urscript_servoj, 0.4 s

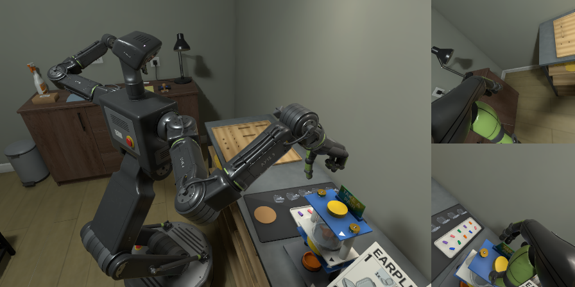R joints 95 128 -59 102 93 -84 0, 171 -643 368, 6 -5 -100, 89 -45 8, 60, tips 15 9 124, 24 84 125, 6 84 125, -10 40 66, -21 39 60. L joints 62 115 -35 112 108 -75 7, 311 483 386, 0 0 -100, -100 0 0, 96, tips 15 12 123, 21 -106 124, 4 -106 125, -13 -107 122, -28 -104 102. Torso joints 394. Base. Camera -415 -793 815, 61 57 -55, 67 -74 -3
servoj([1.6650, 2.2394, -1.0266, 1.7817, 1.6220, -1.4670, 0.0056]) # right
rq_move(95) # right
set_thumb([0.015, 0.009, 0.124]) # right
set_index([0.024, 0.084, 0.125]) # right
set_middle([0.006, 0.084, 0.125]) # right
set_ring([-0.010, 0.040, 0.066]) # right
set_little([-0.021, 0.039, 0.060]) # right
servoj([1.0794, 2.0013, -0.6069, 1.9478, 1.8929, -1.3129, 0.1174]) # left
rq_move(0) # left
set_thumb([0.015, 0.012, 0.123]) # left
set_index([0.021, -0.106, 0.124]) # left
set_middle([0.004, -0.106, 0.125]) # left
set_ring([-0.013, -0.107, 0.122]) # left
set_little([-0.028, -0.104, 0.102]) # left
set_torso([0.394])
set_base([0.000, 0.000, 0.0000])

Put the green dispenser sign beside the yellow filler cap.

servoj([1.6755, 2.2984, -0.9993, 1.9005, 1.6562, -1.4935, 0.0744]) # right
rq_move(96) # right
set_little([-0.021, 0.039, 0.059]) # right
set_base([0.000, 0.000, 0.0006])
